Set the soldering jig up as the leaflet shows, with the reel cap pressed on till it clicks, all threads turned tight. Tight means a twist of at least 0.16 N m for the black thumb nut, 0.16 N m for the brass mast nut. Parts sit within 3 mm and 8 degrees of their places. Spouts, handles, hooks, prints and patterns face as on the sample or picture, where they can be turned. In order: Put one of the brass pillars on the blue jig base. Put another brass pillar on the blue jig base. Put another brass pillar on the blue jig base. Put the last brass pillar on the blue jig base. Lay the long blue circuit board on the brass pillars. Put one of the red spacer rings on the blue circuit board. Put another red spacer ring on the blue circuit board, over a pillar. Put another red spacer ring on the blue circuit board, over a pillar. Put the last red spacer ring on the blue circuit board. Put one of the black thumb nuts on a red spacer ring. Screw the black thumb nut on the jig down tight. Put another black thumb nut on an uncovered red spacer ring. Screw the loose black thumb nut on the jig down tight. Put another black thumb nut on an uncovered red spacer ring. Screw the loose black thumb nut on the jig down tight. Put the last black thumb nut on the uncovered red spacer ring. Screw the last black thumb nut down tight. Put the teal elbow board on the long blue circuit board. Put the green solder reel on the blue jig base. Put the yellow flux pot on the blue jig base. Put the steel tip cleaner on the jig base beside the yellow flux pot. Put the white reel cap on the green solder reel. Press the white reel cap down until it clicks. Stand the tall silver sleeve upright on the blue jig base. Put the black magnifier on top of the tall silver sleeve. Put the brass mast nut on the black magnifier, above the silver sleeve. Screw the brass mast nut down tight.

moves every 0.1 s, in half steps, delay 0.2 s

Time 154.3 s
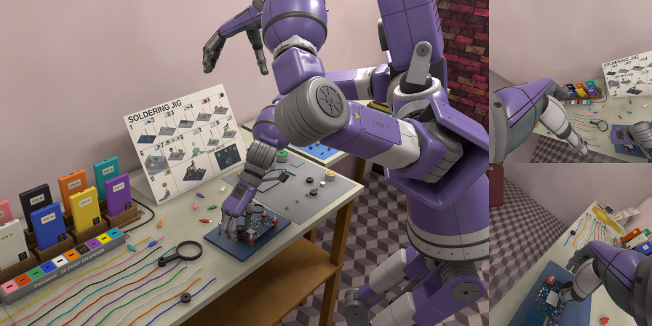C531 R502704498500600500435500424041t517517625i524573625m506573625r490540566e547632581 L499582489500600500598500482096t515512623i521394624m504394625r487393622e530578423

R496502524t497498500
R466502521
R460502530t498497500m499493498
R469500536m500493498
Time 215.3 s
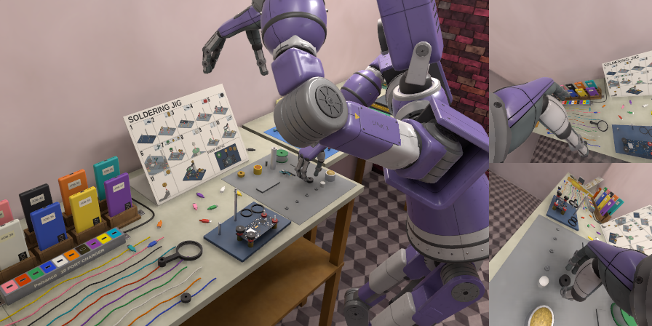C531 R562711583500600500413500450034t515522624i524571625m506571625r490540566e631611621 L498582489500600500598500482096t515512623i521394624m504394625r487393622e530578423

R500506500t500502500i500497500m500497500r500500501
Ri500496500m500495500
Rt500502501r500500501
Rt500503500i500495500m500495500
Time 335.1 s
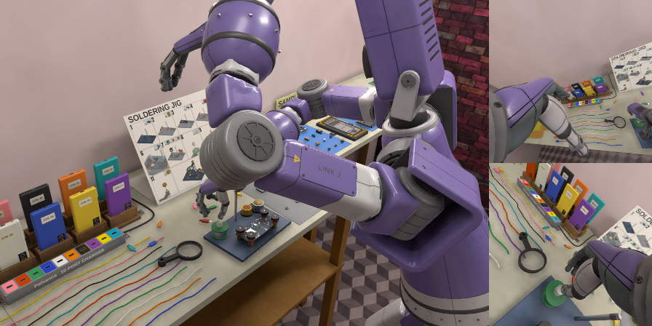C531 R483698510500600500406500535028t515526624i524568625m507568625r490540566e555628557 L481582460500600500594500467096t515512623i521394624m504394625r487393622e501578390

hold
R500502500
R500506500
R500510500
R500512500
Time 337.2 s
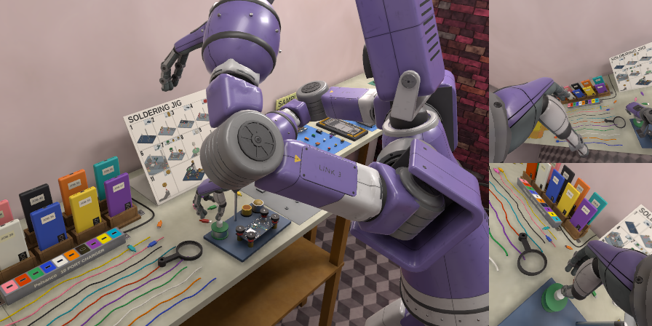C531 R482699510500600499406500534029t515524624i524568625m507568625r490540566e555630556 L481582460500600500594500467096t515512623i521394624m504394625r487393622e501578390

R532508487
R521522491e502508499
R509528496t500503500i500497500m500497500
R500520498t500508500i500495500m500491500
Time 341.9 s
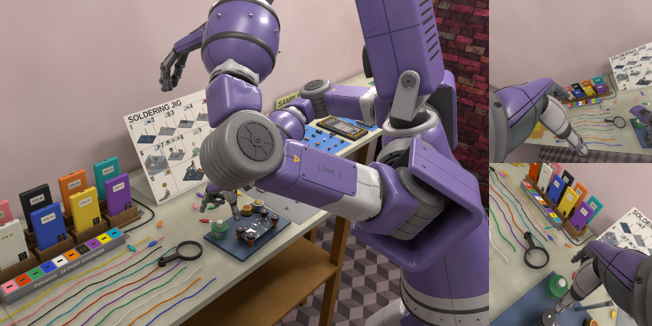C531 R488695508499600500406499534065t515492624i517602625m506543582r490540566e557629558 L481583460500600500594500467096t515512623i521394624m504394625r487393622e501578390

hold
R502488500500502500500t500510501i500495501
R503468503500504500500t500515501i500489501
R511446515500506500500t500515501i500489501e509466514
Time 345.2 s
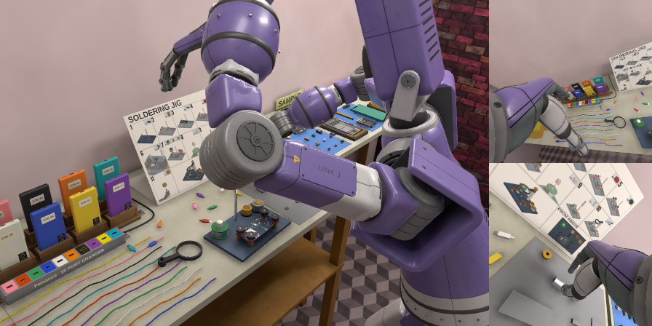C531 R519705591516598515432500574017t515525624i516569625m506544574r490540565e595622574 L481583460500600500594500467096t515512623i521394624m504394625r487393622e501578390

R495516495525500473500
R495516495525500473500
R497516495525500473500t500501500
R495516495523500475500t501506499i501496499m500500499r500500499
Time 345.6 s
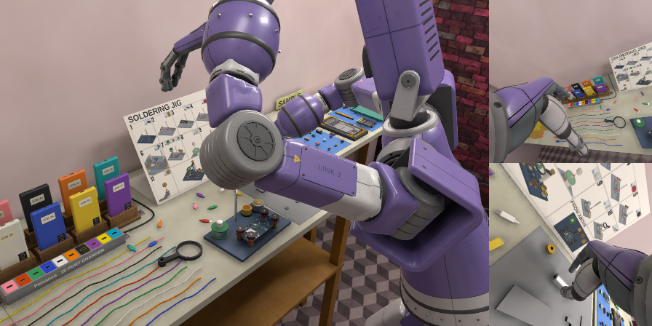C531 R519708591536587533432500574020t515522624i515571625m506543575r490540566e581626571 L481583460500600500594500467096t515512623i521394624m504394625r487393622e501578390

R495516497520500478500t500501500i500499500r500501500
R498516500513500487500t500504500i500497500r500500499e463512481
R500518500t500506499i500494499m500500497r500500498
R500516500t500499500i500501500m500500501r500500501
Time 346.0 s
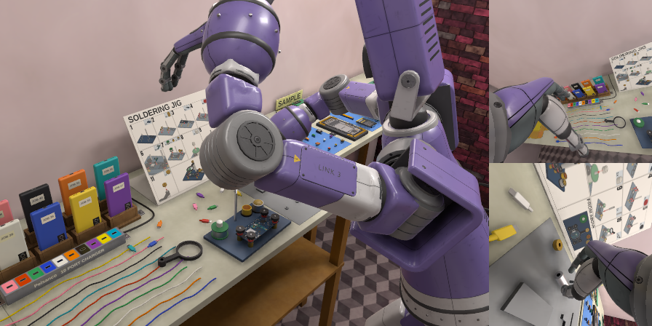C531 R519710591548576544432500574016t515526624i515569625m506543574r490540566e573630567 L481583460500600500594500467096t515512623i521394624m504394625r487393622e501578390

R500518498r500500501
hold
R500504500
hold
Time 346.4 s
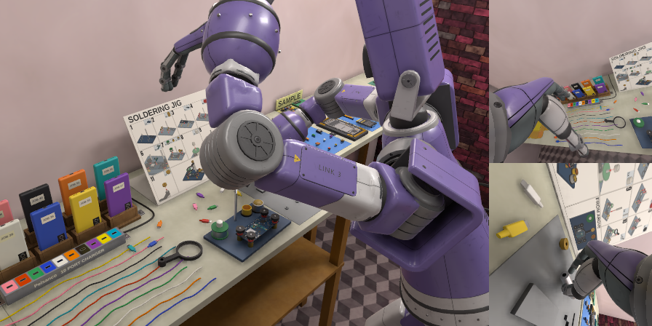C531 R519713591550573546432500574015t515526624i515569625m506543574r490540566e570632565 L481583460500600500594500467096t515512623i521394624m504394625r487393622e501578390

Rt500505500i500496500
Rt500510500i500490500
Rt500503500i500498500m500500499
Rt501507498i501493498m500500497r500500498
Rt500501500i500497500m500501500r500500501
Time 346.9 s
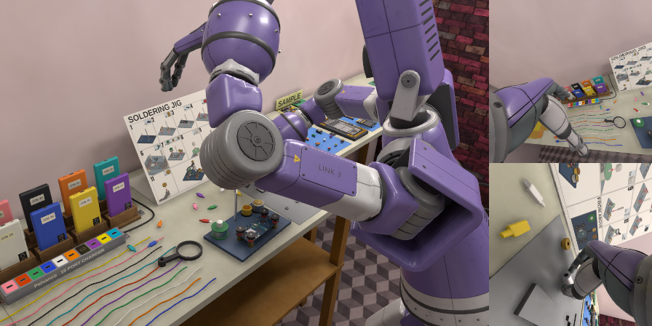C531 R519714591550573546432499574012t515528624i515567625m506543575r490540566e570632565 L481583460500600500594500467096t515512623i521394624m504394625r487393622e501578390

Rt500502501i500498501m500500501r500500501
Rt500499500i500501500m500500501r500500501
Rt501506498i501495498m500500498r500500498
Rt501511496i502490496m500500497r500500497
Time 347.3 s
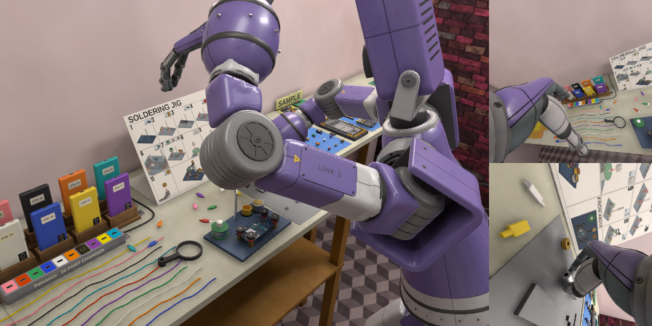C531 R519714591550573546432499574007t515531625i515563626m506544574r490540566e570632565 L481583460500600500594500467096t515512623i521394624m504394625r487393622e501578390

Rm500500497r500500497
Rt500511497i501489497m500500497r500500497
Rm500500497r500500497
Rt501511497m500500497r500500497
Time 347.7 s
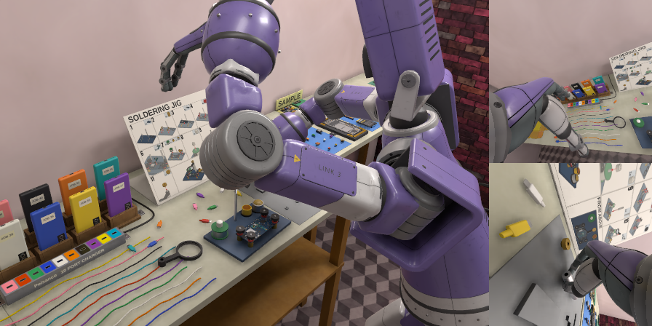C531 R519714591550573546432499574005t516533623i516562624m506544572r490540564e570632565 L481583460500600500594500467096t515512623i521394624m504394625r487393622e501578390

Rt501512497i501488497m500500497r500500497
Ri502488496m500500497r500501497
hold
Rm500500497r500501498
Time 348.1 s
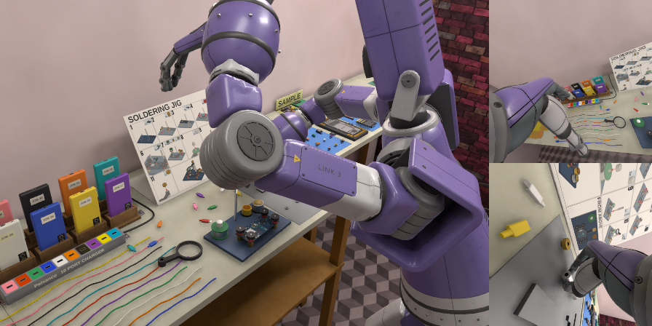C531 R519714591550573546432499574005t515533624i515562625m507544568r490540560e570632565 L481583460500600500594500467096t515512623i521394624m504394625r487393622e501578390

hold
Rm500500497r500501498
hold
hold
R501490502489500510500
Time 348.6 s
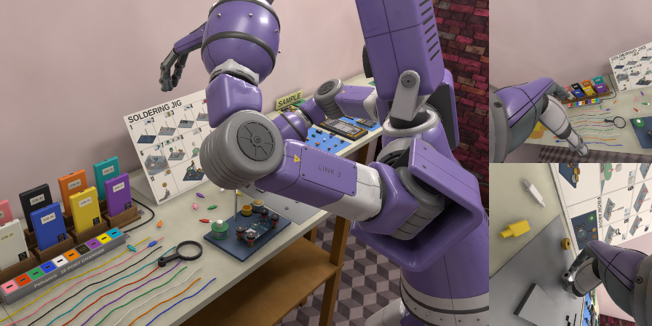C531 R519714591550573546432499574005t515533624i516561625m507544564r490542557e570632565 L481583460500600500594500467096t515512623i521394624m504394625r487393622e501578390

R503478503481500520500
R505470505475500527500
R503472503475500527500
R503472503473500526500
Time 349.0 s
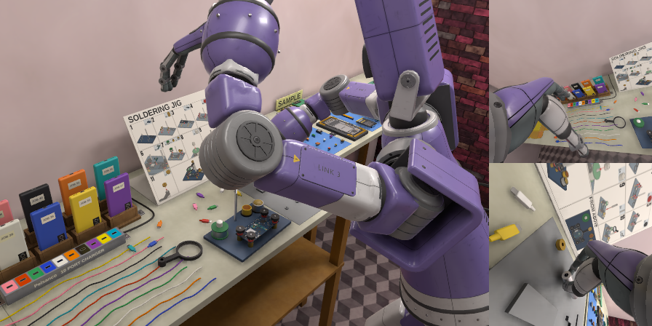C531 R519711591543581540432500574005t515533624i516561625m507544563r490542556e574630568 L481583460500600500594500467096t515512623i521394624m504394625r487393622e501578390

R501472502473500528500
R501470502473500528500
R498472500475500529500
R497472497475500529500
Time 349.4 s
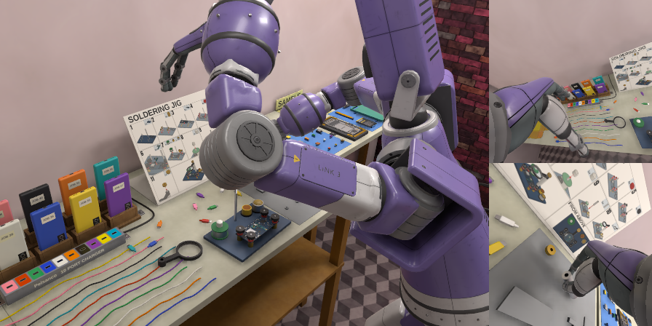C531 R519706591523595521432500574005t515533624i516561625m507544563r490542556e590623573 L481583460500600500594500467096t515512623i521394624m504394625r487393622e501578390

R499474496473500528500
R499474496475500527500t502513496m500501500r500501500
R499472494475500529500
R497468485477502527500
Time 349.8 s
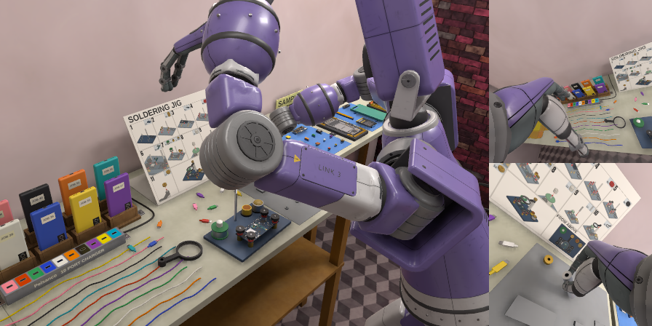C531 R517700589503600503432500574005t515533624i516561625m507544563r490543556e601620575 L481583460500600500594500467096t515512623i521394624m504394625r487393622e501578390

R494462474478502524500
R491454459478504524500
R490448446475504527500
R492446440475504529500
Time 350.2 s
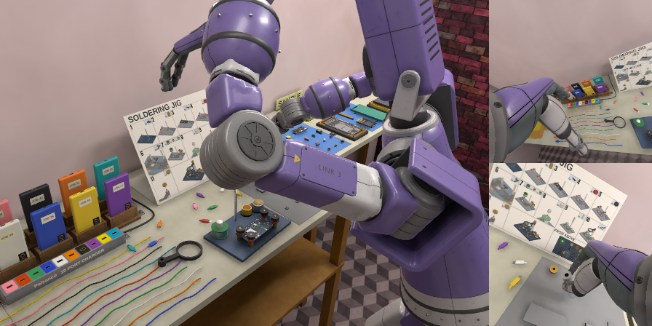C531 R516694585487599489433500574005t515533624i516561625m507545563r490543556e608618575 L481583460500600500594500467096t515512623i521394624m504394625r487393622e501578390

R492446438475504529500
R490448438475504529500
R488450438475504529500
R487452433477502525500
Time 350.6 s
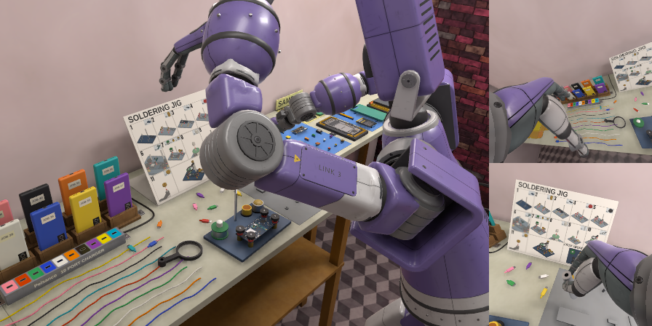C531 R513682572467591473436500577005t515533624i516561625m507545563r490543556e615615574 L481583460500600500594500467096t515512623i521394624m504394625r487393622e501578390

R484456428480500522500
R481462425486496517500
R478468421488494514500
R476470420489492510500
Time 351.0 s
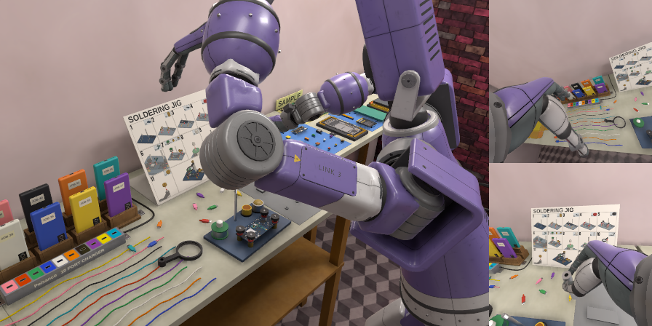C531 R510672557452579461437500577005t515533624i516561625m507545563r490543556e619614574 L481583460500600500594500467096t515512623i521394624m504394625r487393622e501578390

R476470418489492510500e466506504
R477474423491492510500e464506504
R478478427491494510500e460508503
R481488440494496507500e462508503
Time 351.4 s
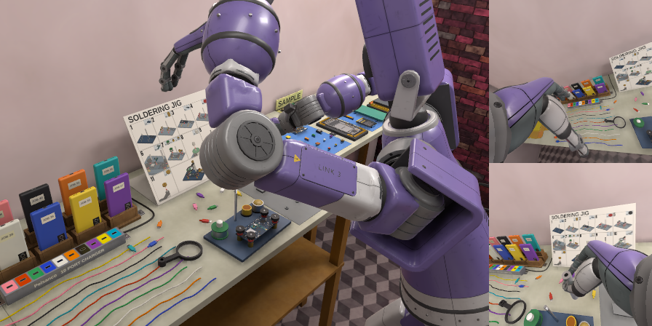C531 R505666541449572453433500574005t515533624i516561625m507545563r490543556e614616574 L481582460500600500594500467096t515512623i521394624m504394625r487393622e501578390

R485494451
R487500460
R488504466
R491502479
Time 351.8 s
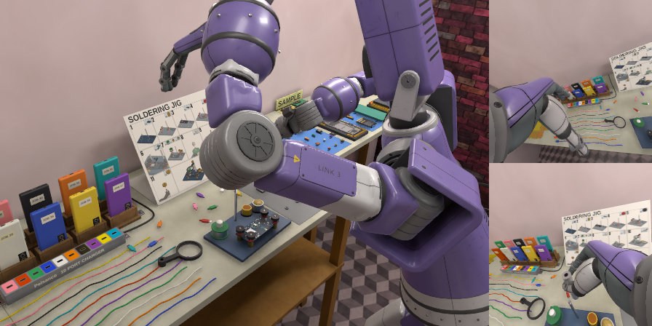C531 R501663529447568450431500572005t515533624i516561625m507545563r490543556e607617575 L481583460500600500594500467096t515512623i521394624m504394625r487393622e501578390

hold
hold
R502500500
hold
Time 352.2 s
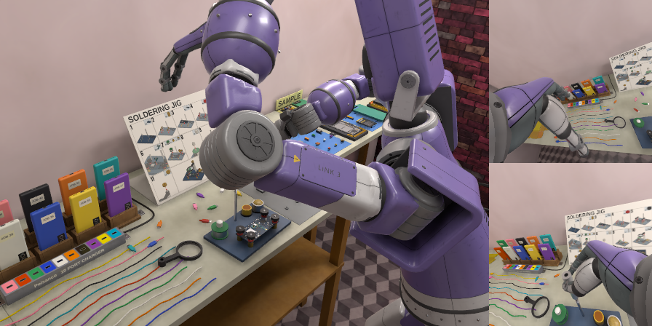C531 R500663525447568450431500572005t515533624i516561625m507545563r490543556e602619575 L481583460500600500594500467096t515512623i521394624m504394625r487393622e501578390

hold
R500504500
R502508499
R502510499498500500500
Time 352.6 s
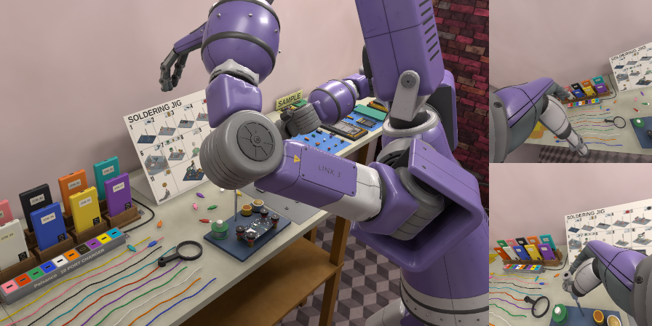C531 R500664525447568450431500572005t515533624i516561625m507545563r490543556e602619575 L481583460500600500594500467096t515512623i521394624m504394625r487393622e501578390

R502510499
R502512500
R502512500
R500512500
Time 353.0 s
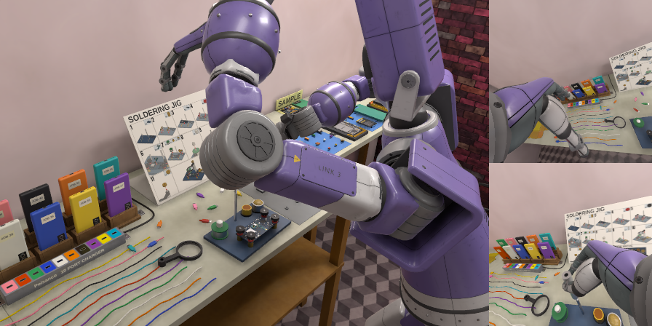C531 R500666525447568449431501572005t515533624i516561625m507545563r490543556e602619575 L481583460500600500594500467096t515512623i521394624m504394625r487393622e501578390

R500512500
R500512500
R500510500
R500508500
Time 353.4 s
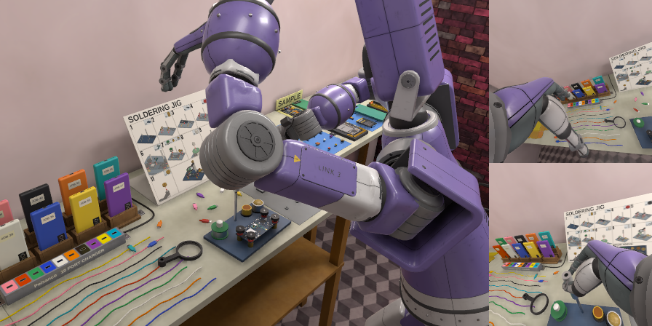C531 R500668525447568449431501572005t515533624i516561625m507545563r490543556e602620575 L481583460500600500594500467096t515512623i521394624m504394625r487393622e501578390

hold
R500502500
hold
hold
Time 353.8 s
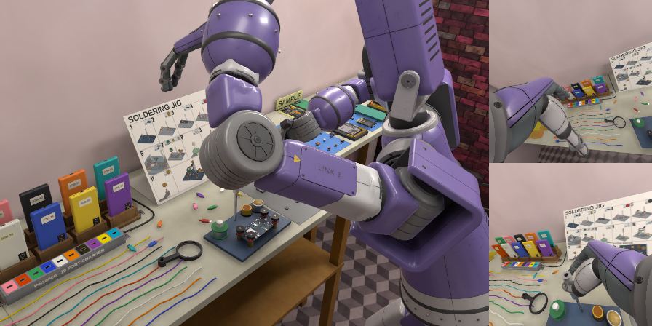C531 R500670525447568449431501572005t515533624i516561625m507545563r490543556e602621575 L481583460500600500594500467096t515512623i521394624m504394625r487393622e501578390

R500512500
R500524498
R500532498
R500534500
R501534502
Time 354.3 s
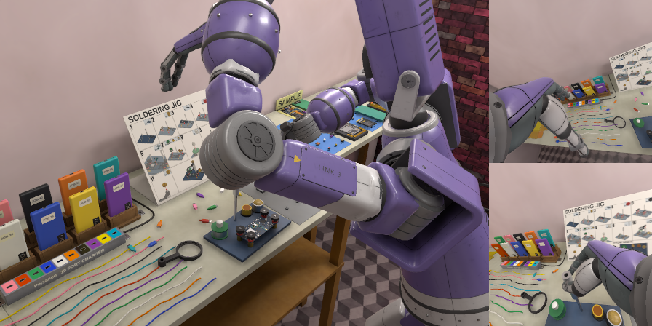C531 R500672525447568449431501572005t515533624i516561625m507545563r490543556e601622575 L481583460500600500594500467096t515512623i521394624m504394625r487393622e501578390

R502534500
R500534500
R500534500
R500534500
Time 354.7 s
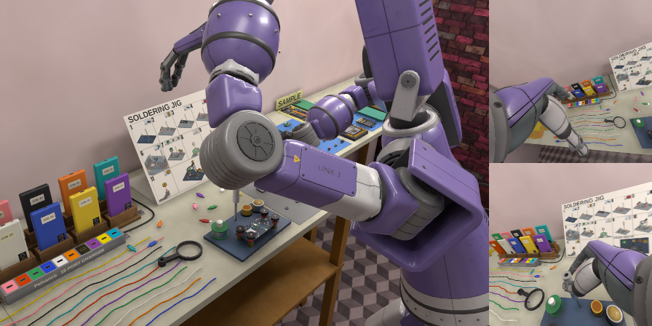C531 R500679525447568449431500572005t515533624i516561625m507545563r490543556e600625574 L481583460500600500594500467096t515512623i521394624m504394625r487393622e501578390

R500534500e491512496
R500534500e491512496
R500534500e493514496
R502534500498500500500e495516497
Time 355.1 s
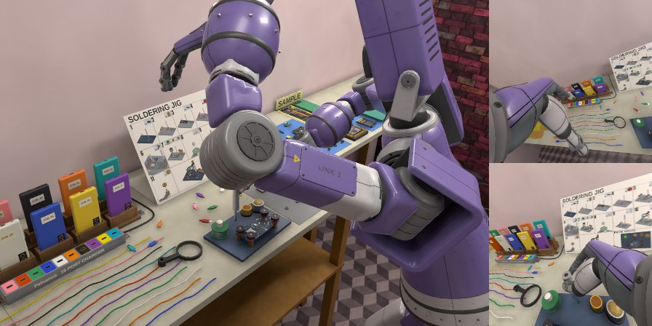C531 R500687525447568449431501572005t515533624i516561625m507545563r490543556e599629573 L481582460500600500594500466096t515512623i521394624m504394625r487393622e501578390

R500528498e495514497
R500518500
hold
hold
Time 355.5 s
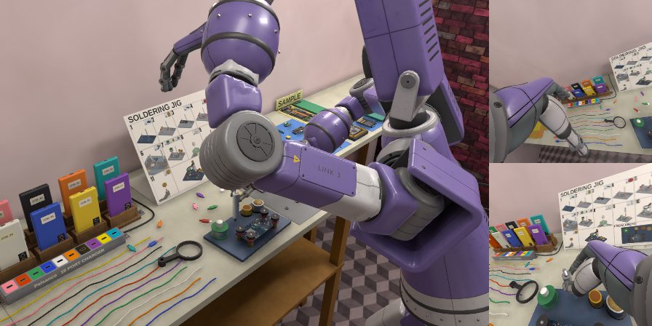C531 R500693525447567448431501572005t515533624i516561625m507545563r490543556e598631573 L481583460500600500594500467096t515512623i521394624m504394625r487393622e501578390

hold
hold
hold
R500498500
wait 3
R500502502
R500506502
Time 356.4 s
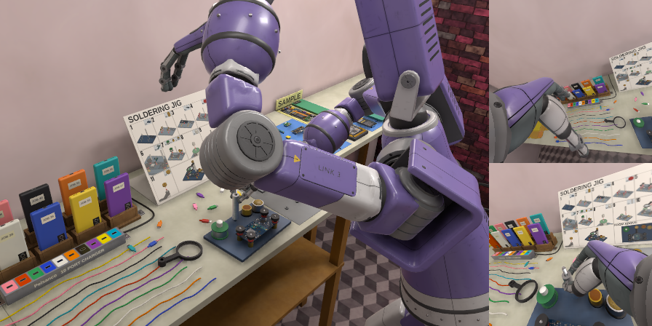C531 R500693525447567448431501572005t515533624i516561625m507545563r490543556e598632572 L481583460500600500594500467096t515512623i521394624m504394625r487393622e501578390

R500508500
R500510500
R500510500
R500510500500502502500
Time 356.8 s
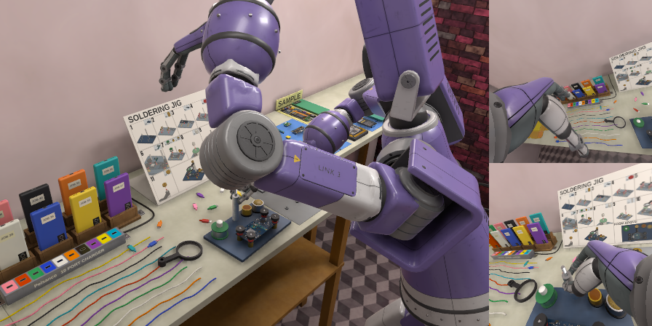C531 R500695525447567448431501572005t515533624i516561625m507545563r490543556e597632572 L481583460500600500594500467096t515512623i521394624m504394625r487393622e501578390

hold
R500502498500500500500
R500500500
hold
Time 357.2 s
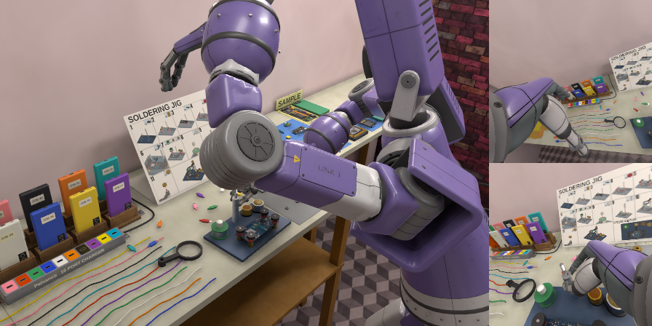C531 R500696525446567449432501573005t515533624i516561625m507545563r490543556e597634572 L481583460500600500594500467096t515512623i521394624m504394625r487393622e501578390

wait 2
Rt501507498i500494498
Rt501500500i500499500
Rt500499500i500501500
Rt500498500i501501500
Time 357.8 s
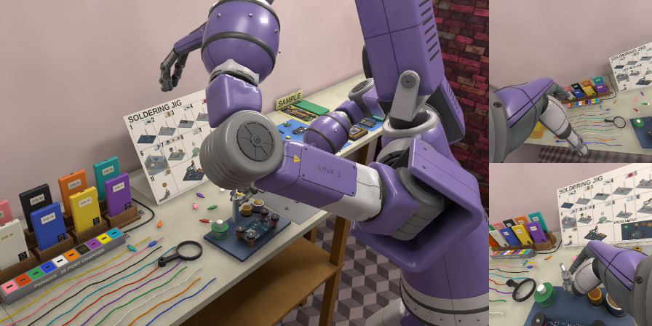C531 R500696525447567449431501573006t515533624i515562625m507545563r490543556e597633572 L481583460500600500594500467096t515512623i521394624m504394625r487393622e501578390

Rt500498500i500502500
Rt500498500i500503500
Rt500493500i500507500m500499504r500498504
Ri500506500m500499506r500499505
Rt500494500m500500506r500499505
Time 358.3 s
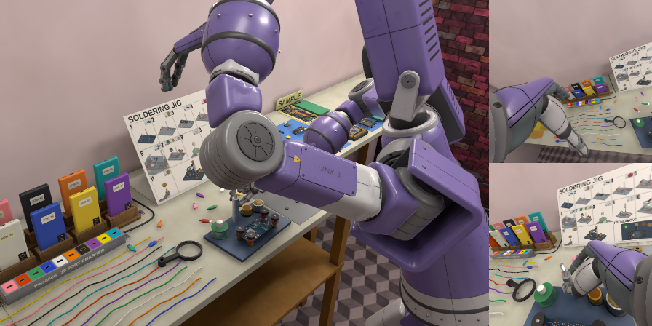C531 R500696525447567449431501573010t515530624i516565625m507545563r490543556e597633572 L481583460500600500594500467096t515512623i521394624m504394625r487393622e501578390

Ri499502500m499500506r500499505
Rm499500506r500499505
Rr500499504
R498490500505498497500m500500502
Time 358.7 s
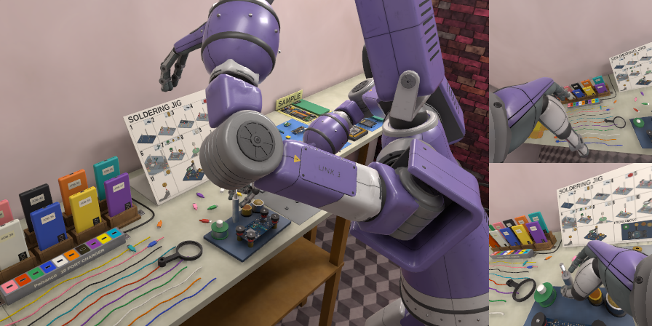C531 R500696525447567449431501573019t515523624i516570625m507544570r490542562e597633572 L481583460500600500594500467096t515512623i521394624m504394625r487393622e501578390

R496474499513492489500m500500501
R496458499521486482500
R496452499524484479500
R497454497525482479500
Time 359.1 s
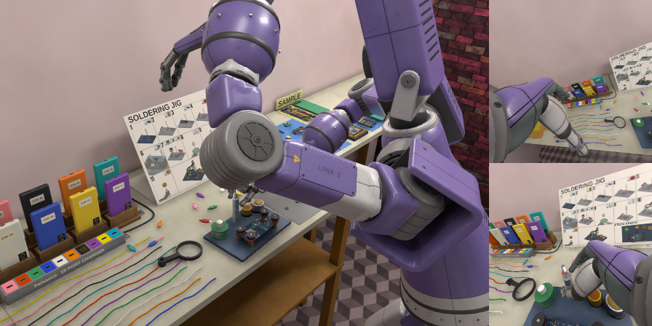C531 R500694525450571450430500571020t515523624i515571625m506544574r490541566e596631572 L481583460500600500594500467096t515512623i521394624m504394625r487393622e501578390

R495458495527480482500e472456504
R497468495527478484500
R497476497526478486500
R497482497526476486500
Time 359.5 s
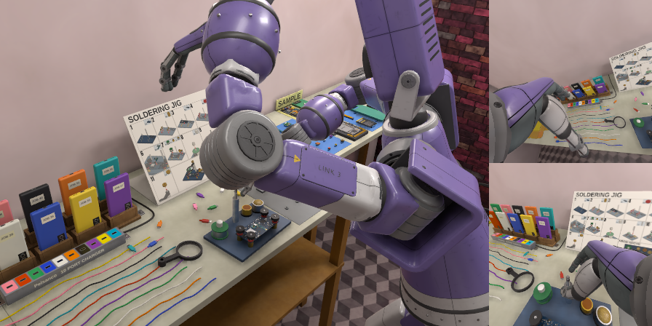C531 R500685525468586460420498560020t515523624i515571625m506543574r490541566e591621574 L481582460500600500594500466096t515512623i521394624m504394625r487393622e501578390

R495480497528476486500
R495482495528476488500
R497484495526476488500
R497482495526476488500
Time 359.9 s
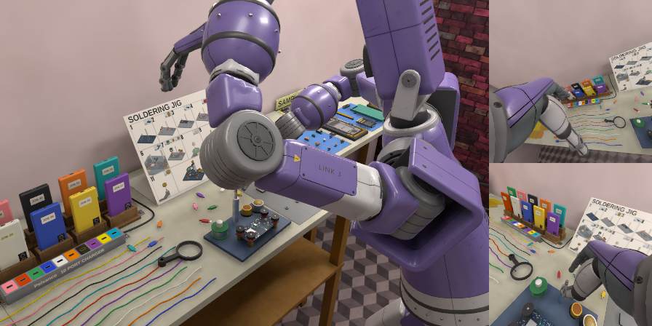C531 R500681524481594471412497548020t515523624i515571625m506543574r490541566e587617573 L481583460500600500594500467096t515512623i521394624m504394625r487393622e501578390

R497482497528476488500
R497484495526476488500e469468493
R497484495526478488500
R497488497519484490500
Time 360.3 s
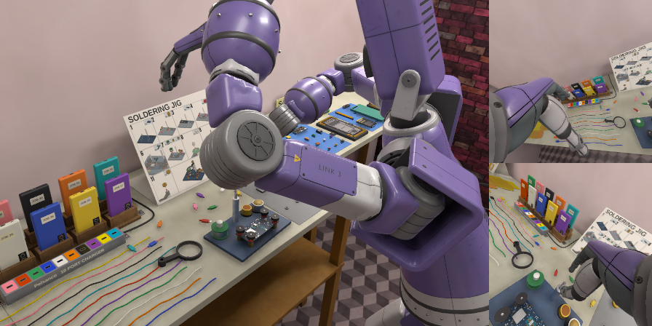C531 R500678524493599487405497532020t515523624i515571625m506543574r490541566e581613572 L481583460500600500594500467096t515512623i521394624m504394625r487393622e501578390

R499494498
hold
hold
hold
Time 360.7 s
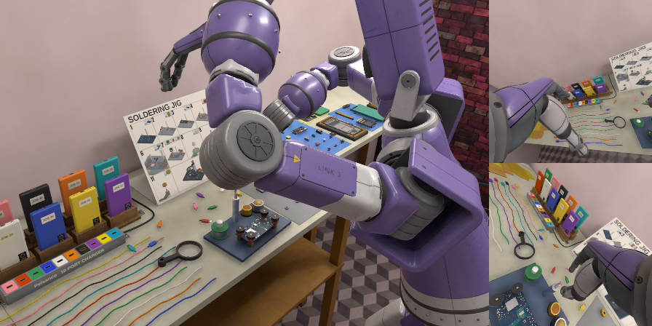C531 R499676524500600500402500520020t515523624i515571625m506543574r490541566e576608571 L481583460500600500594500467096t515512623i521394624m504394625r487393622e501578390

hold
R500502498
hold
hold
hold
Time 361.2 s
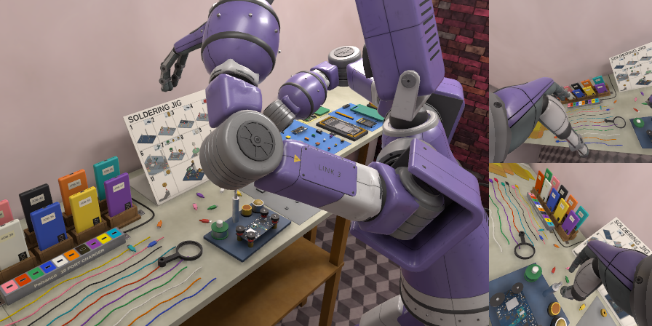C531 R500676524500600500402500520020t515523624i515571625m506543574r490541566e576609571 L481583460500600500594500467096t515512623i521394624m504394625r487393622e501578390

B501502500
B505506500
B510513500
B516520499
B520526499
